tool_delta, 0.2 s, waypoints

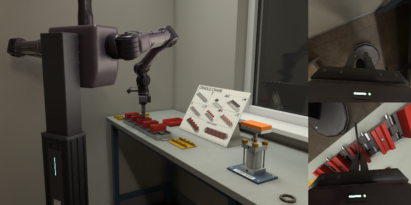R -65 376 1715, 0 100 0, 2 0 100, 4. L -516 330 1766, 0 100 0, 100 0 8, 26. Base. Camera 471, 0 17 98, 100 0 0

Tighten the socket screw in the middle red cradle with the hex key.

R500502501499500564496 L500501500500500500500 B500500500
